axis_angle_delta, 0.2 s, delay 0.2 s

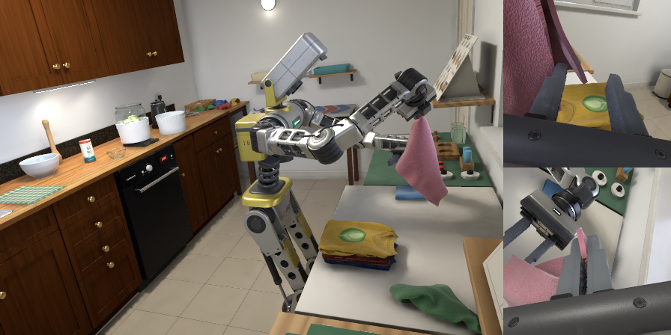R 549 -123 1207, 10 77 -63, 73 38 57, 3. L 483 -119 1049, -39 -92 3, -92 39 -9, 39. Base. Camera 519 -1425 1501, -38 87 -31, 92 36 -14

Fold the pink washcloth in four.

right position: 0.0 0.0 0.0; rotation: -0.55 -0.20 0.81 0.2; gripper: 0.0
left position: 0.8 -0.1 0.1
